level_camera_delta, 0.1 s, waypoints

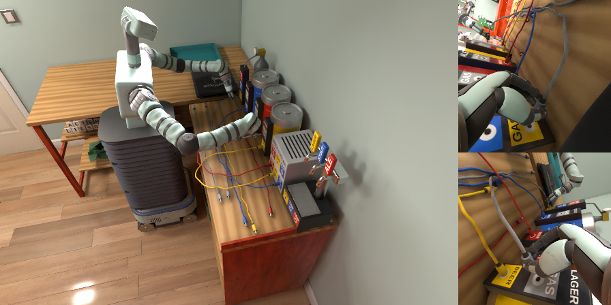R 118 967 1050, 38 92 10, -26 0 97, 9, tips 12 28 104, 17 50 107, 6 49 105. L 13 1064 1511, 36 93 8, -20 0 98, 10, tips 13 -27 104, 20 -51 106, 5 -50 104. Base. Camera 1114, -1 72 69, 100 1 0

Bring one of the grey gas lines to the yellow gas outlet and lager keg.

R517500504501502497491t503524490i499481492m500492496 L517500504500498498490t501484494i498508497m500507497 B500501500
